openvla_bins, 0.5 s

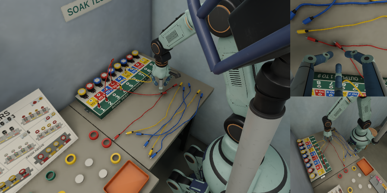R 83 -59 999, 4 64 77, -90 35 -25, 36, tips 0 -25 147, 23 13 147, -23 13 147. Base. Camera 781, -3 -65 -76

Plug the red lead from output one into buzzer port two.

136 140 134 128 129 128 64 128 128 128 128 128 128 128 128 128 128 128 128
